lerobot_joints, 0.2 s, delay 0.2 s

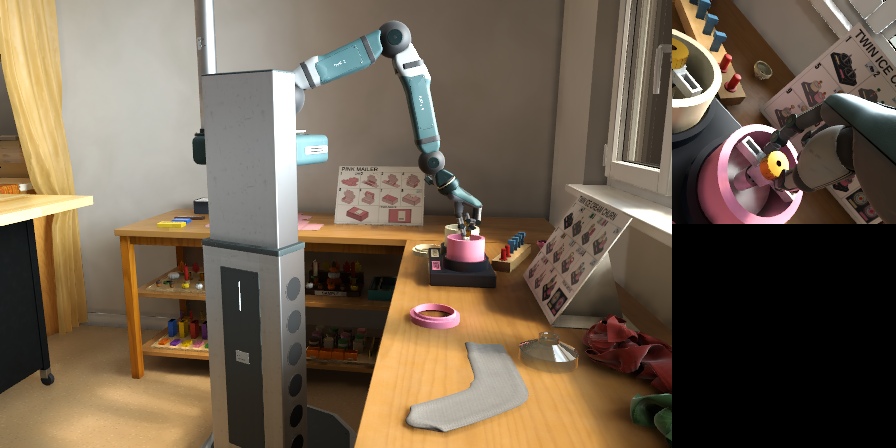R joints 59 57 110 -24 0, 351 -448 906, 0 0 -100, 52 -86 0, 0, tips 1 36 125, 29 58 125, 6 44 70. Torso joints 815. Base. Camera -1168 -914 1224, 84 51 -19, 52 -86 -1
{"j1.pos": 58.7, "j2.pos": 57.1, "j3.pos": 110.0, "j4.pos": -24.1, "j5.pos": 0.3, "grip.pos": 0, "thumb_x.pos": 1.4, "thumb_y.pos": 35.7, "thumb_z.pos": 124.5, "index_x.pos": 28.5, "index_y.pos": 57.8, "index_z.pos": 125.1, "middle_x.pos": 6.4, "middle_y.pos": 43.9, "middle_z.pos": 70.0, "t1.pos": 815.2, "forward.pos": 0.0, "left.pos": 0.0, "turn_left.pos": 0.0}

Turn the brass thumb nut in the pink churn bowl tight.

{"j1.pos": 58.6, "j2.pos": 57.1, "j3.pos": 110.0, "j4.pos": -24.0, "j5.pos": 0.3, "grip.pos": 0, "thumb_x.pos": 15.2, "thumb_y.pos": 43.0, "thumb_z.pos": 121.4, "index_x.pos": 21.2, "index_y.pos": 49.8, "index_z.pos": 121.2, "middle_x.pos": 6.4, "middle_y.pos": 43.8, "middle_z.pos": 69.2, "t1.pos": 815.2, "forward.pos": -0.1, "left.pos": 0.0, "turn_left.pos": 0.0}
